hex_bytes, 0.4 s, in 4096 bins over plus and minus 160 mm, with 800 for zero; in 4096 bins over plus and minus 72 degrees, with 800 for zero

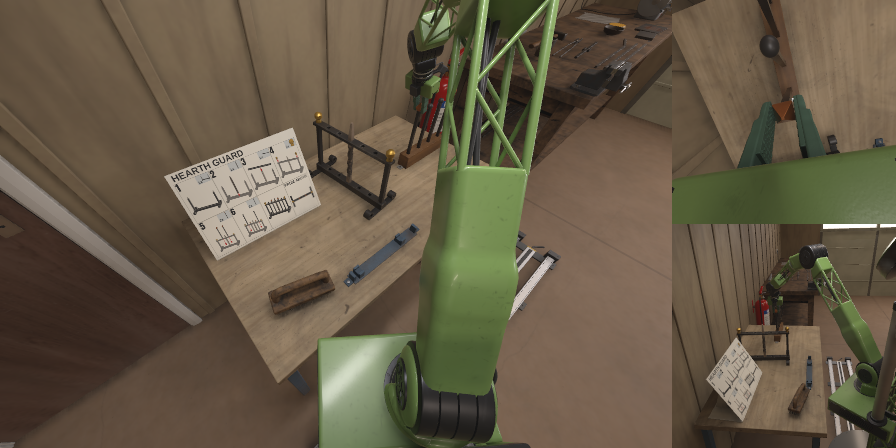R 320 496 945, 22 96 19, 64 0 -77, 25. Base. Camera 1488, 0 78 62, 100 0 0

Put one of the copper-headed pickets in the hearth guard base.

800800800800800800FFD800800800
